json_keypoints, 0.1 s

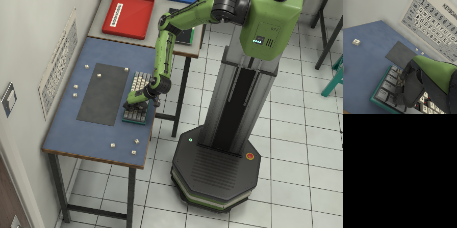R 263 -442 27, -1 3 -100, 10 -99 -3, 10, tips 17 29 107, 18 64 107, 7 44 74, -10 40 66. Base. Camera 1375 -138 1517, -61 -8 -79, -26 96 10
{"arm": {"points": [263.8, -445.9, 146.7, 261.2, -427.7, 27.2, 264.3, -457.2, 26.3], "thumb": [17.5, 29.3, 107.0], "index": [17.6, 64.2, 107.3], "middle": [6.5, 43.7, 73.7], "ring": [-9.8, 40.4, 66.0]}, "base": [0.0, 0.0, 0.000]}

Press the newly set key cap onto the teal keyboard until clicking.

{"arm": {"points": [264.3, -446.6, 140.6, 260.9, -427.5, 21.3, 264.0, -457.4, 20.2], "thumb": [17.5, 29.4, 106.9], "index": [17.8, 64.0, 107.8], "middle": [6.5, 43.8, 74.0], "ring": [-9.8, 40.5, 65.9]}, "base": [0.1, 0.0, 0.000]}
